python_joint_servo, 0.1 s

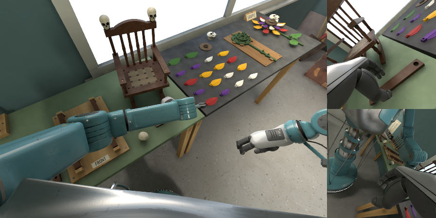R joints 69 75 -97 112 111 -43 -74, 327 -272 876, 1 1 -100, -2 100 1, 35, tips 15 22 125, 24 72 126, 7 71 126. L joints 49 0 -77 68 7 -93 107, 491 21 797, 2 -2 -100, -77 -64 0, 44, tips 15 -17 124, 24 -76 125, 7 -76 125. Torso joints 356. Base. Camera 122 8 1399, 55 6 -84, 12 -99 0
right.servo_j([1.200, 1.309, -1.698, 1.963, 1.930, -0.755, -1.294])
right.gripper.move(0.035)
right.move_thumb(0.015, 0.022, 0.125)
right.move_index(0.024, 0.072, 0.126)
right.move_middle(0.007, 0.071, 0.126)
left.servo_j([0.860, -0.005, -1.337, 1.193, 0.118, -1.624, 1.874])
left.gripper.move(0.044)
left.move_thumb(0.015, -0.017, 0.124)
left.move_index(0.024, -0.076, 0.125)
left.move_middle(0.007, -0.076, 0.125)
torso.move(0.356)
base.move(0.000, 0.000, 0.000)

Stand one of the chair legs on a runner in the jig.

right.move_thumb(0.016, 0.022, 0.125)
right.move_middle(0.007, 0.072, 0.126)
left.servo_j([0.880, 0.027, -1.306, 1.307, 0.133, -1.718, 1.847])
left.gripper.move(0.038)
left.move_thumb(0.015, -0.021, 0.124)
left.move_index(0.024, -0.073, 0.125)
left.move_middle(0.007, -0.072, 0.125)
